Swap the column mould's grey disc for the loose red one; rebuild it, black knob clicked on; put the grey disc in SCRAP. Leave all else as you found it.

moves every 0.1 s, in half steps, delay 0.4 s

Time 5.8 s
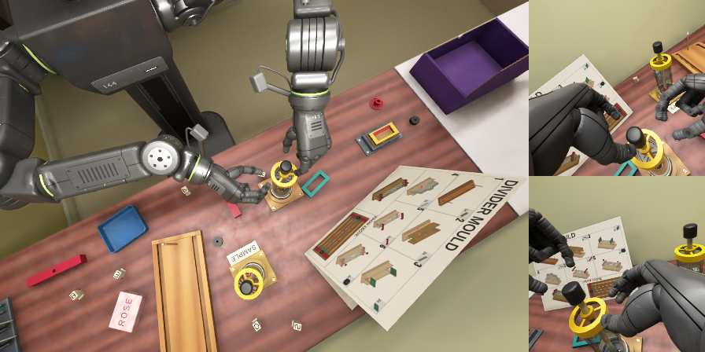C574 R499624287578551535541500409023t513521604i520557605m505557605r492534556l482533550e381602279 L512610293477597490460500591024t513486604i513435605m505463562r492466556l482467550e511566394

hold
hold
hold
R496498501
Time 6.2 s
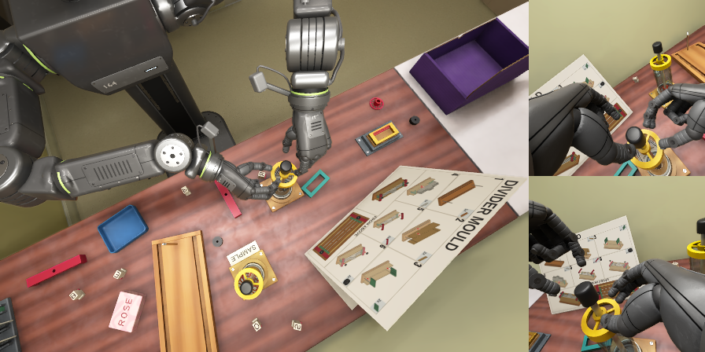C574 R502625288579549536541500409023t513521604i520557605m505557605r492534556l482533550e383603280 L512610292477597490460500591024t513486604i513435605m505463562r492466556l482467550e511566394

R494496502 L494496502
hold
hold
R496498501
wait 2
R507502505 L494508499
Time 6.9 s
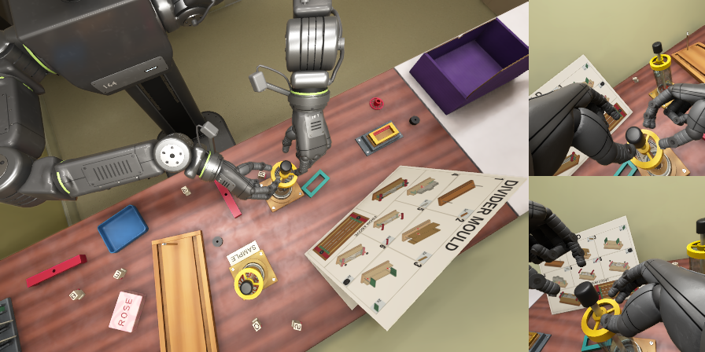C574 R502624288579549536541500409023t513521604i520557605m505557605r492534556l482533550e383603280 L512610293477597490460500591024t513486604i513435605m505463562r492466556l482467550e511566394

R516504510 L492520499
R523506512 L490528498
R524504514 L490528498
R523502512 L490524498
R517500512 L490522500500498500500
R511500507 L493514501
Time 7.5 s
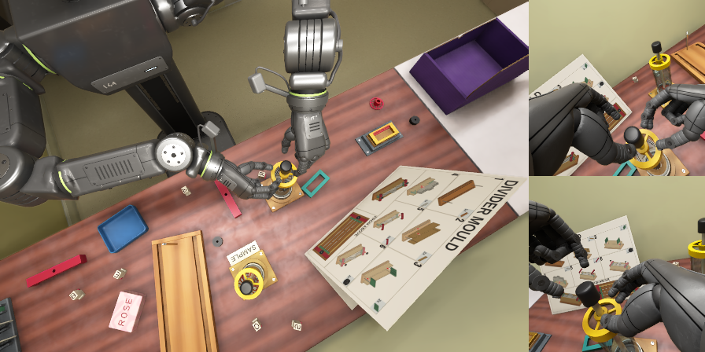C574 R503625289579549536541500409023t513521604i520557605m505557605r492534556l482533550e384603281 L511611292477597490460500591024t513486604i513435605m505463562r492466556l482467550e511566394

hold
L496500501
hold
hold
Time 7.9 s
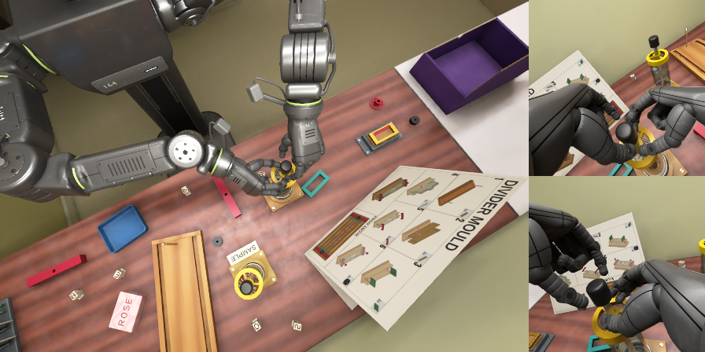C574 R508626291579550536541500409023t513521604i520557605m505557605r492534556l482533550e389604283 L510616292477597490459500591024t513486604i513435605m505463562r492466556l482467550e511567393

hold
Rt500505500i500496500m500496500 Lt500494500i500505500
hold
Rm500495500 Lt500494500i500505500
Rt500504500i500496500m500495500 Lt500495500i500505500
Rt500503500i500496500m500495500 Lt500496500i500505500
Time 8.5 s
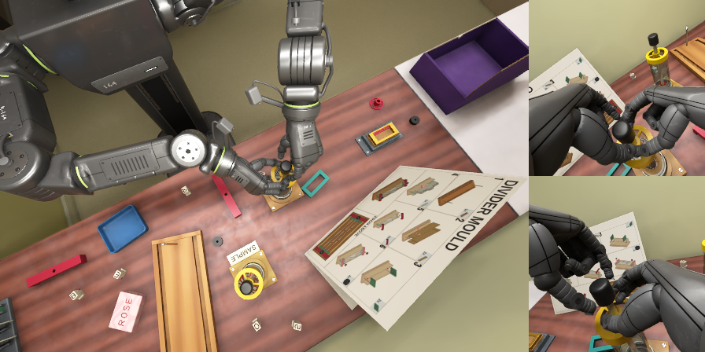C574 R508626291579549536541500409022t513522604i520556605m505556605r492534556l482533550e390604283 L510617292477597490459500591023t513485605i513436605m505463562r492466556l482467550e511567393

Rt500503500m500495500 Lt500496500i500505500
Rt500504500i500496500m500495500 Lt500498500i500506500
Rt500504500i500496500m501500500 Lt501494498i501507498r500500499
R497498503t500499500i500496500m500501500 Lt502481493i503518493m500500498r500500498l500500498
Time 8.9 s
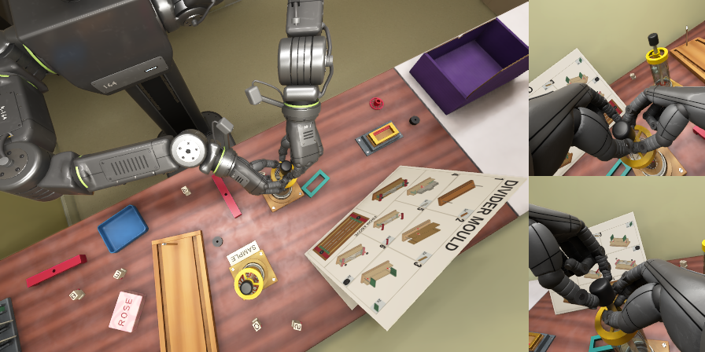C574 R508626291579549536541500409012t513527604i520552605m505551605r492534556l482533550e390604283 L510617292477597490459500591014t513479605i513442605m505463562r492466556l482467550e511567393

Rt500506498i499498499m500496498r500500499 Lt503469487i505528487m500500497r500500497
Rt502519492i498492496m499489495r500500498l500500498 Lt504467485i506530485l501500498
Rt504530485i497487493m499484492r500500497 Li505530485m500500497r500500498l501500498
Rt504532483i497484492m498484491l501500498 Lm500500497r500500498
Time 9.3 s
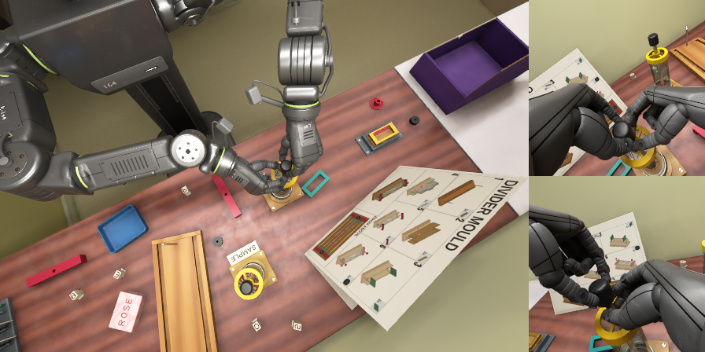C574 R508626291579549536541500409007t513529605i520548606m506548606r492534556l482533550e390604283 L510617292477597490459500591012t513478605i513445606m505463562r492466555l482467550e511567393

Rt505530484i497485493r500500498l501500498 Lr500500498l500500498
Rr500500498 Lm500500497r500500498l500500498
Ri499484493r500500498l500500498
Rr500500498l500500498 Lm500500498r500500498l500500498
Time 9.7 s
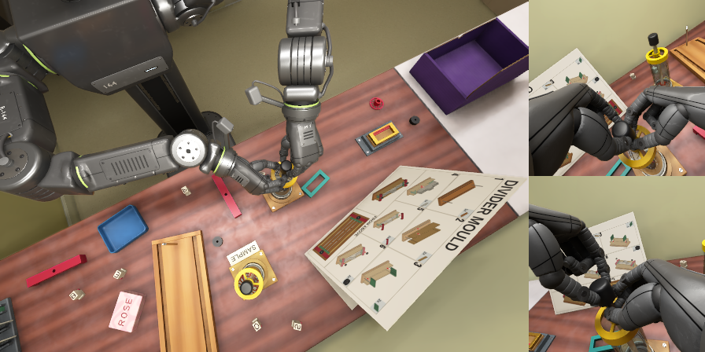C574 R508626291579549536541500409004t512531604i519548605m503547605r492534554l482533549e390604283 L510617292477597490459500591009t513476604i513446605m505463559r492467553l483467548e511567393

Lm500500498r500500498
Rt503530484i494486493r500500498l500500498
R497498503 L497496500
L497490500m500499499r500499499l500499499
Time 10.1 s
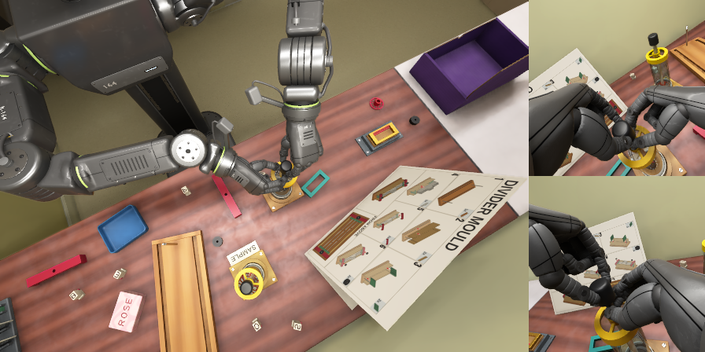C574 R508626291579550536541500409003t513531604i521548605m507547605r492534552l482533546e390604283 L510617292477597490459500591009t513476604i513446605m505463555r492467550l482467546e511567393

R497500503t503530484r500501498l500501499 L496486501
R497502503 L496482501
R497506503
Lr499499499l500499499
hold
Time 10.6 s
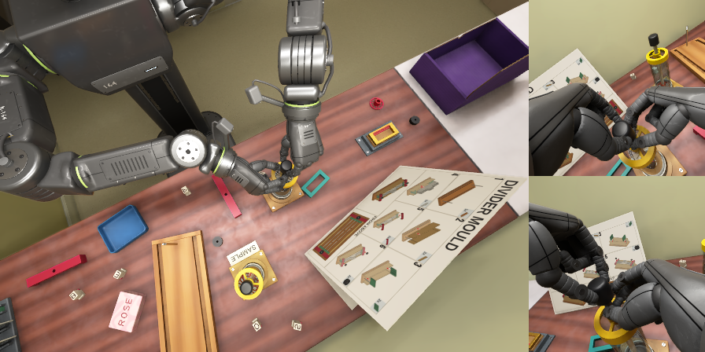C574 R508626291579549536541500409003t514531604i524547605m507547605r492533549l482533544e390604283 L510616292477597490459500591009t513476604i513446605m506463554r492467549l482467544e511567393

Ri493485493r500501499l500501499
R498502501
L498500501r500499500
hold
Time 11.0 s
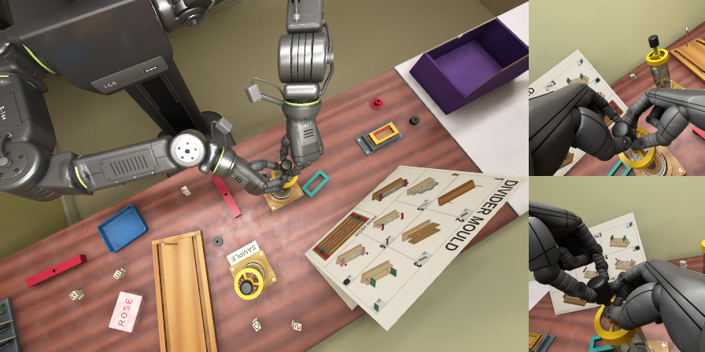C574 R508626291579549536541500409003t514531604i524547605m507547605r492534548l482534544e390605283 L510614292477597489459500591010t512476604i513446605m505462553r492465548l482465543e511566393

hold
hold
R498500501t502523490i497487495m498488494r500501500 L498486507
R497496500t501508497i499496498m499496498 L497478518500498500500
